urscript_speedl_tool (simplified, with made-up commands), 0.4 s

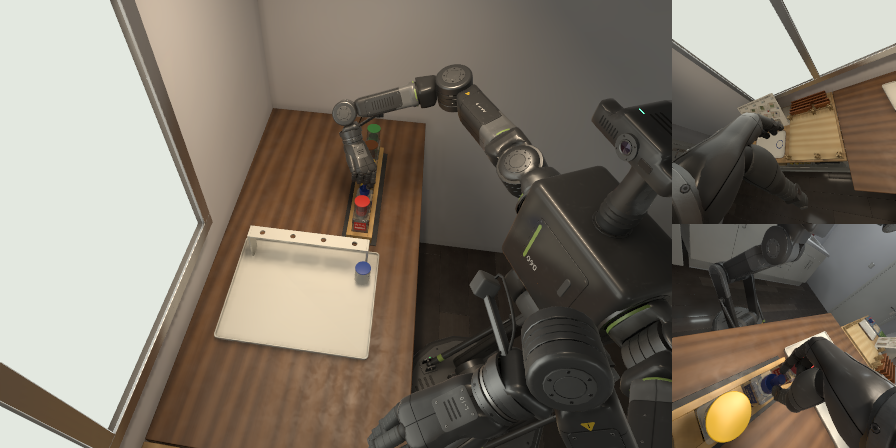R 88 1004 943, 2 100 1, 44 0 -90, 10, tips 15 30 124, 16 66 125, 6 45 63, -10 43 56, -22 42 51. L 104 594 140, 0 100 0, 96 0 28, 96, tips 15 12 123, 21 -106 124, 4 -106 125, -13 -107 122, -28 -104 102. Base. Camera 1154, 0 79 61, 100 0 0

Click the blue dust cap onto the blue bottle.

right: speedl(in_tool([0.019, 0.052, -0.059, 0.00, 0.00, 0.00]), a=5)
right: rq_move(220)
right: set_thumb([0.000, -0.004, 0.000])
right: set_index([-0.003, -0.002, 0.000])
right: set_middle([0.000, -0.004, 0.018])
right: set_ring([0.000, -0.005, 0.017])
right: set_little([0.002, -0.005, 0.013])
left: speedl(in_tool([-0.001, 0.000, 0.000, 0.00, 0.00, 0.00]), a=5)
left: rq_move(0)
left: set_thumb([0.000, 0.000, 0.000])
left: set_index([0.000, 0.000, 0.000])
left: set_middle([0.000, 0.000, 0.000])
left: set_ring([0.000, 0.000, 0.000])
left: set_little([0.000, 0.000, 0.000])
set_base([0.000, 0.000, 0.000])
